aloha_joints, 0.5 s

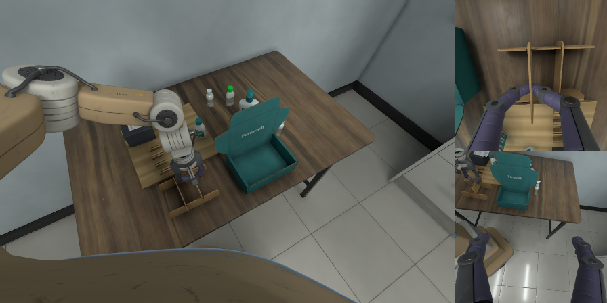R joints 44 130 -60 140 -20 21 168, 271 -391 413, 52 44 -73, 69 -72 6, 126, tips 0 -74 146, 0 74 147. L joints 69 23 -104 86 -64 -18 101, 354 186 96, 2 -3 -100, -63 78 -4, 0, tips 0 7 145, 0 -6 145. Torso joints 635. Base. Head 12 57. Camera 82 12 731, 53 11 -84, 20 -98 0
[1.208, 0.395, -1.811, 1.509, -1.125, -0.315, 1.758, 0.00, 0.000, 0.007, 0.145, 0.000, -0.006, 0.145, 0.774, 2.262, -1.055, 2.441, -0.347, 0.372, 2.934, 1.00, 0.000, -0.074, 0.146, 0.000, 0.074, 0.147, 0.635, 0.000, 0.000, 0.000, 0.201, 0.999]

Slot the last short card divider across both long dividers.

[1.180, 0.378, -1.821, 1.456, -1.090, -0.318, 1.721, 0.00, 0.000, -0.017, 0.130, 0.000, 0.030, 0.120, 0.774, 2.262, -1.055, 2.441, -0.347, 0.371, 2.934, 1.00, 0.000, -0.074, 0.146, 0.000, 0.074, 0.147, 0.635, 0.000, 0.000, 0.000, 0.200, 0.999]
